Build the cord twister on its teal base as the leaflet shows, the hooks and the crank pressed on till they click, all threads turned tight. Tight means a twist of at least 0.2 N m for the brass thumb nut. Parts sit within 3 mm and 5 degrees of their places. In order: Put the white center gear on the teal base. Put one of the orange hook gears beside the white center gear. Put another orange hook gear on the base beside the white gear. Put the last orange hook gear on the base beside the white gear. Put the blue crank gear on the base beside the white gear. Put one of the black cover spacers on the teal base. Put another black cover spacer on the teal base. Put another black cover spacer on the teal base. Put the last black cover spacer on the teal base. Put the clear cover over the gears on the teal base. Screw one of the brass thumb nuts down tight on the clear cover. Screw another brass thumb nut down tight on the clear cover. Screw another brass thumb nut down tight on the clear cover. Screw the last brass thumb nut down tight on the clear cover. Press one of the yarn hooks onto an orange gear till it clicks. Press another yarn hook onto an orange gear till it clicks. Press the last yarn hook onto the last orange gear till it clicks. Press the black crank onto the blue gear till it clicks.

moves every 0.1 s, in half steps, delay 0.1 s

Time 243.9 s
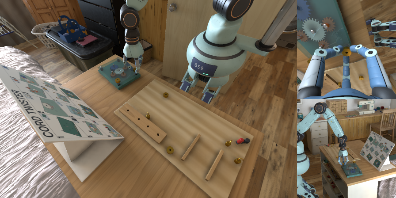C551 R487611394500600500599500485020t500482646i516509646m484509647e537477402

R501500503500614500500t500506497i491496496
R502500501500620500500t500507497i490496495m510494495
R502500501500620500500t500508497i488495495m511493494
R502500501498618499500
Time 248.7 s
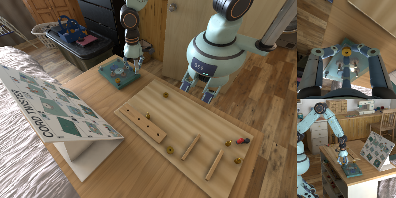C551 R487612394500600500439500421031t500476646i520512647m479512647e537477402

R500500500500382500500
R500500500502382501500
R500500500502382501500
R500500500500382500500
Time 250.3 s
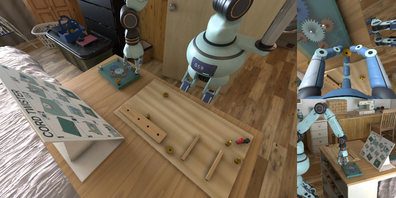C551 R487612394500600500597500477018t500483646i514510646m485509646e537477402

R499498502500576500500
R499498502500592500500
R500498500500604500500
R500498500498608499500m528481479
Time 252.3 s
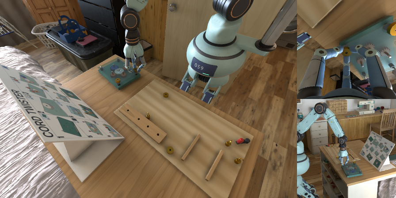C551 R487612394500600500406500535018t500483646i515509646m486508646e537477402

R500498500500568500500
R500496500500568500500
R500498500500570500500i472481479m526480479
R498498499500570500500
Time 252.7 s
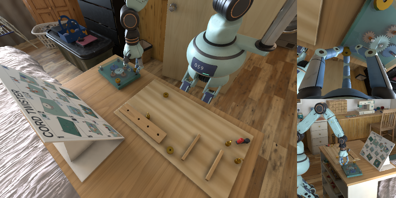C551 R488612394500600500442500581018t500483646i515508646m486509646e537478402

R498496499500568500500
R498496499500568500500
R498498499499570502500
R498498499499570502500
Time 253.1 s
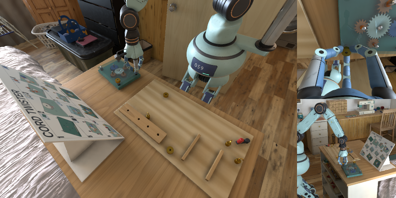C551 R488612394501600500489500599018t500483646i516507646m486509646e537478402

R498496499500570500500i471484479m525478479
R496496498500570500500
R496498500500570500500i468487478m523478480
R495498502500570500500m524483481
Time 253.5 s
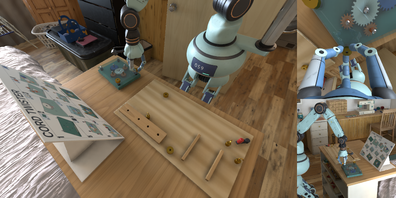C551 R488612394500600500534500594018t500483646i518505646m486505645e537477402

R496498503500566500500
R496498503499552502500
R496498503499534502500i466490478m524483482
R496498505500526500500
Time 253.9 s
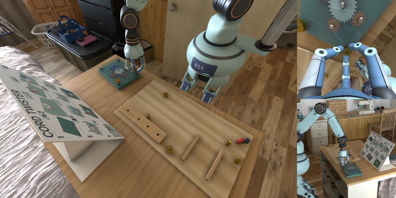C551 R488612394500600500574500567018t500483646i519503646m487507645e537477402

R497498505500524500500t501524485i465492478m523480481
R501498503502524501500t501523486i466493479m525478480
R502498501502526501500
R502498501500534500500t501523486i467496479m525476478
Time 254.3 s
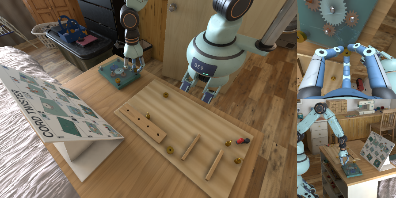C551 R487612394500600500585500552017t500484645i517502645m485510646e537477402

R501498503500540500500
R501498503500526500500t501522486i465499479m523473478
R502498501500510500500
R500500500500500500500t501522487i464501480m522470478
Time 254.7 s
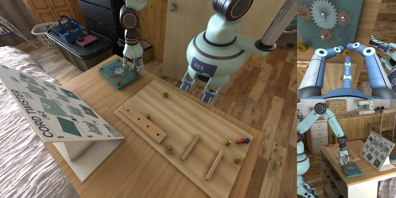C551 R487612394500600500594500534017t500485645i517500645m487512646e537477402

Rt501522487i464502479m521469478
Rt501521487i464503479m521468477
Rt501521487i463504479
Rt501521487i463505479m521467477
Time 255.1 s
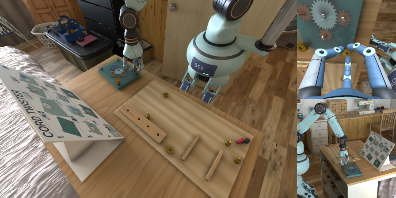C551 R487612394500600499594500535017t500485644i517501645m487512646e537478402

Rt501518490i468499482m519472482
R502498501t500507497i488499495m509491495
Rt500499500i501500500m500501500
Rt500497500i503502500m498502500
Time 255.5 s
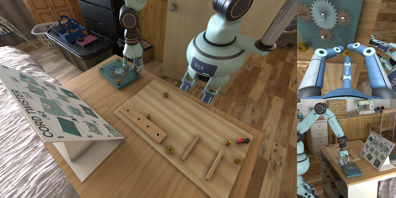C551 R487612394500600499594500535019t500484645i517500645m486513646e537478402

R500498500t500496500i503503500m496502500
R500492500m497501500
R500486500
R503478499t500499500i502504500m498499500
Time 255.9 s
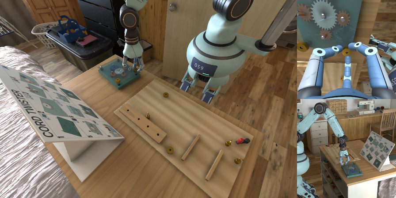C551 R487610394500600500594500534026t500480645i520503645m483515647e538476402

R504472495500498500500t500496501i503507501m496499500
R514468485500486500500t500495501i502508501m496499500
R525470474500472500500i501506501
R535476464500460500500m498499500
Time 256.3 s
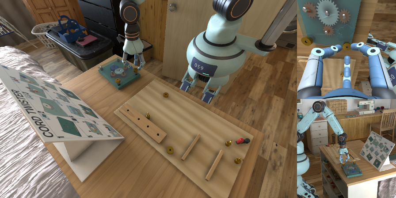C551 R489605393500600500592500538032t500477646i522509646m480514647e542473402

R540486457500450500500i500502500
R541492455500440500500
R543494456500436500500t500499500
R544496454501436498500
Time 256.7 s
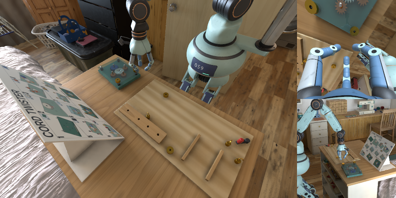C551 R498601383499600500568501573035t500475646i522513646m478513647e550469399

R544498454501434498500
R544500454500434500500
R544502454498434499500
R544502454498436499500
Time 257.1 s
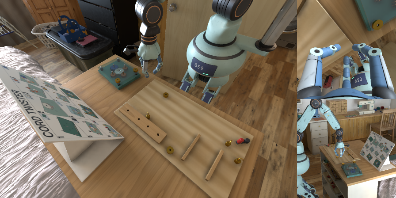C551 R507601374500600500530500595035t500474646i522513646m478513647e554468396

R544502454500434500500
R541504455500434500500
R543510456500436500500
R541516460500438500500
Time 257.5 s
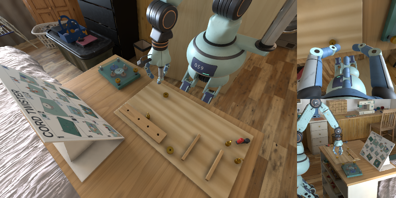C551 R518602363499600500474500597036t500474646i522513646m478513647e559467391

R535520464498444499500
R524526474499454497500
R515528483500464500500
R506524492500480500500
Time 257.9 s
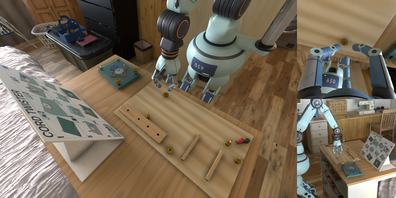C551 R524607356500600500439500579036t500474646i522513646m478513647e558470386

R501516498
R500510500
hold
hold
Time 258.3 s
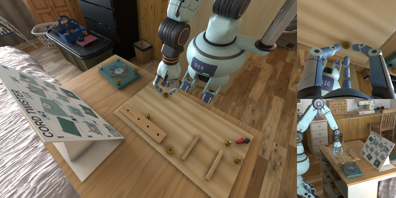C551 R525610356500600500434500575036t500474646i522513646m478513647e557471384

hold
R500508500500488500500
R502516501500476500500
R500524500500472500500
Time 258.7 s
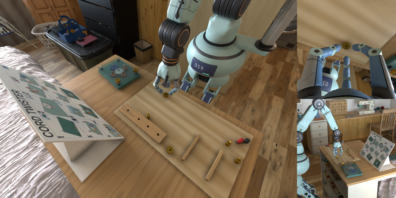C551 R525612356500600500428500569036t500474646i522513646m478513647e556472384

R500532500500474500500
R500532500500484500500
R500526500
R500518500
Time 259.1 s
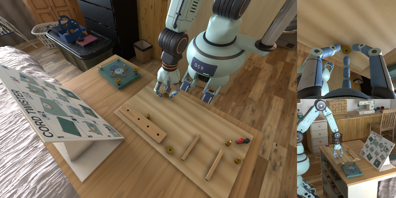C551 R525618356500600500420500560036t500474646i522513646m478513647e552476380

R500512500
hold
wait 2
R500498500t500504500i496498500m504498500
hold
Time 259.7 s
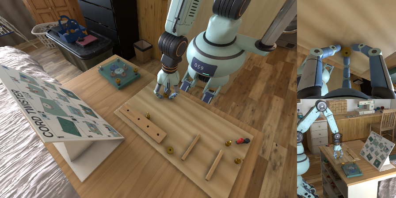C551 R525619356500600500420500560035t500474646i522513646m478513646e552477380

Rt500504500i496498500m504498500
Rt500504500i496498500m504498500
Rt500504500i496498500m504498500
Rt500504500i496498500m504497500
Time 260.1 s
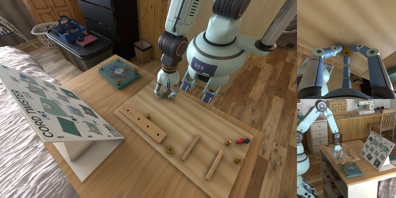C551 R525619356500600500420500560024t500480646i517510647m483510647e552477380

Rt500502500i498499500m500499500
Rt500504498i494496496m507496496
Rt500509496i487492493m514492493
Rt500513493i483490489m518490489
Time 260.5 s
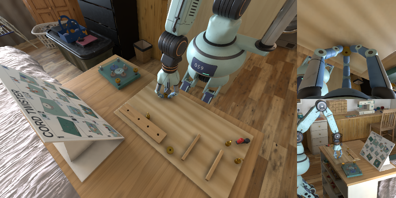C551 R525619356500600500420500560021t500481646i516509646m484509646e552477380

R500498500i484491491
R500492500i484491491m516491491
R500482500
R500470500
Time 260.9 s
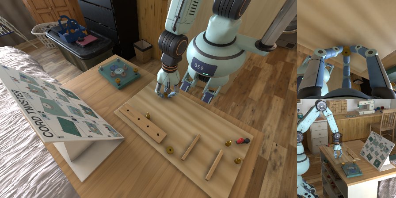C551 R525618356500600500420500560019t500482646i515509646m485509646e552476380

R499460502500498500500
R493450506500486500500
R481444511500472500500
R461450521500458500500
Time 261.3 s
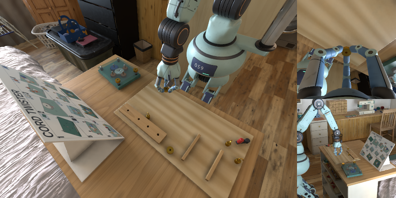C551 R524608356500600500416500554019t500482646i515509646m485509646e556471385

R445462532500446500500
R438478537502440501500
R433488539502436501500
R431494538502432501500
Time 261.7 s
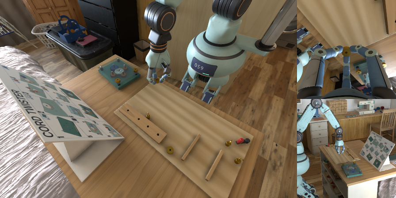C551 R510601364500600500400500509019t500482646i515509646m485509646e555469392

R433498539502432501500
R433500539502432501500
R432500541502432501500
R432500541500432500500
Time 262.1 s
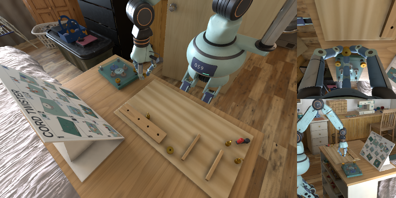C551 R497601372500600500406500465019t500482646i515509646m485509646e549471394

R433500539500432500500
R433500539501432503500
R433500539501432503500
R433500539502432501500
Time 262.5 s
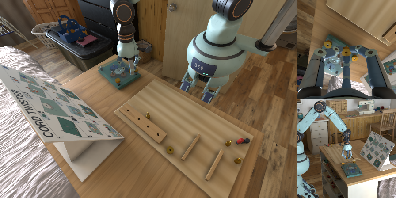C551 R480601381500600499441500419019t500482646i515509646m485509646e539477398

R433500539502434501500
R433500539501432503500
R433500539499432502500
R433500539500434500500
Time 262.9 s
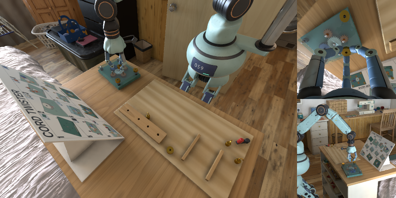C551 R465601390500600499489499401019t500482646i515509646m485509646e531483402

R432500541502434501500
R433500539501432503500
R434502537501434503500
R436506536501438503500
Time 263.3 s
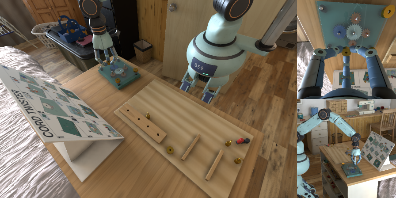C551 R450601398500600500539500408019t500482646i515509646m485509646e523491407

R442508534500442500500
R453512529500452500500
R464516520501464503500
R480518510501480503500
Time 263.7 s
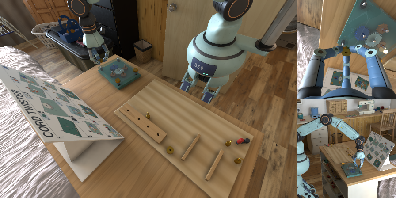C551 R440603404501600500567499426019t500482646i515509646m485509646e517499410

R494516504t500513494i485490491m515490491
R499510502
hold
hold
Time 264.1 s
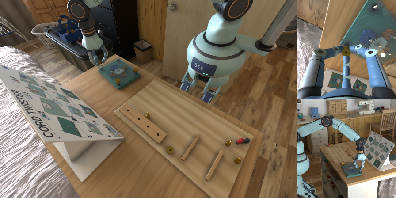C551 R438606405500600500571500430019t500482646i515508646m485508646e515502410

hold
R501502498
R499506497
R499508497
R498510499
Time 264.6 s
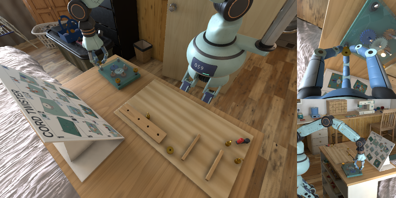C551 R438607404500600500571500430019t500482646i515508646m485508646e515503410

R500512500
R500512500
R500510500
R500510500
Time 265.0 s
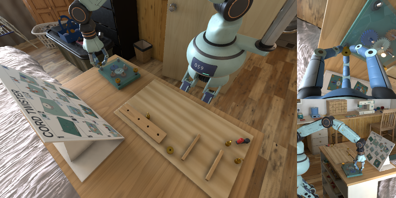C551 R438609404500600500571500430019t500482646i515508646m485508646e514504410

R500512500
R500514500
R499510502
hold
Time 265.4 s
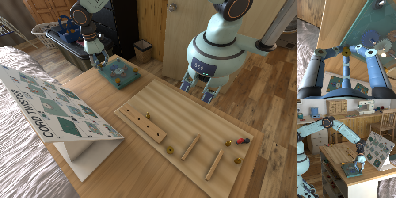C551 R438611404500600500571500430019t500482645i515509646m485508646e514505410

R500500500
hold
hold
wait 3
R499502502500548500500
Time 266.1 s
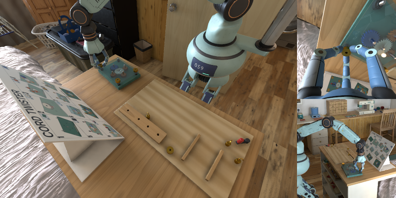C551 R438611404500600500571500430019t500482645i515509646m485508646e514505410

R499502502498598499500t500511495i488490493m514492493
R499502502498614499500t500510495i489491494m513493493
R501502503500616500500t500509496i489492495m512493494
R501502503500614500500i489493495m510493495
